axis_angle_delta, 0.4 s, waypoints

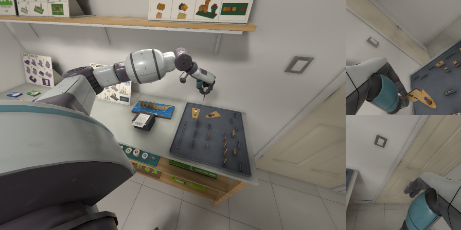R 648 -246 496, 0 0 -100, 100 0 0, 119, tips 21 -14 152, 30 130 154, 6 130 155. L 724 375 254, 32 9 -94, -67 73 -15, 0, tips 21 -49 153, 25 -68 155, 9 -55 82. Base. Head 48 44. Camera 175 61 640, 49 53 -69, 74 -68 0

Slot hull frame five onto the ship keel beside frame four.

right position: 0.0 0.0 0.0; rotation: -0.98 -0.01 -0.19 0.1
left position: -9.3 11.8 -0.8; rotation: -0.30 0.74 0.60 0.8; thumb: 0.1 -0.6 -0.2; index: 0.1 0.5 -0.1; middle: 0.0 0.0 0.0
base: 0.0 0.0 0.0
